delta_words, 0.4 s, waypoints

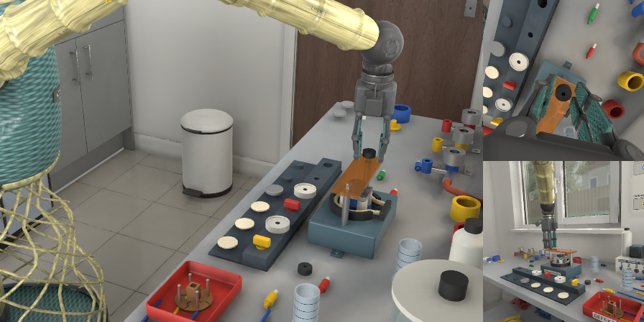R 280 586 1244, 0 100 0, 97 0 -25, 36. Camera 747, 0 45 90, 100 -1 0

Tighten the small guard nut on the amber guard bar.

R right 0 ccw 49
